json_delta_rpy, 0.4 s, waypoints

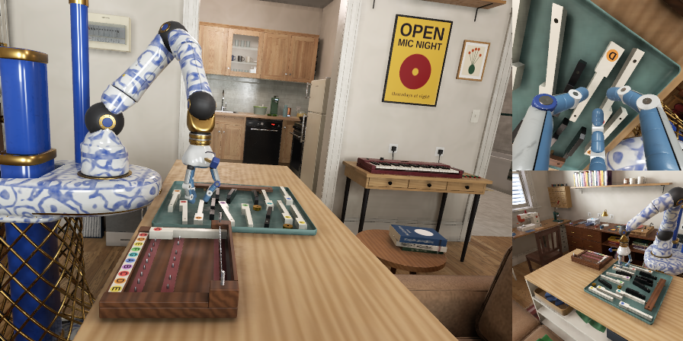R 359 -190 922, 0 0 -100, -100 4 0, 30, tips 0 -23 147, 20 12 146, -20 12 146. Base. Camera 383 -1099 1209, 14 97 -22, 99 -13 8

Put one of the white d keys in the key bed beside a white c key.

{"arm": {"position": {"x": 1.5, "y": 2.7, "z": -37.2}, "rotation": {"roll": 0.1, "pitch": 0.2, "yaw": 0.0}, "thumb": {"thumb_x": 0.0, "thumb_y": -0.1, "thumb_z": 0.0}, "index": {"index_x": 0.4, "index_y": -0.4, "index_z": 0.0}, "middle": {"middle_x": -0.1, "middle_y": 0.1, "middle_z": -0.1}}}
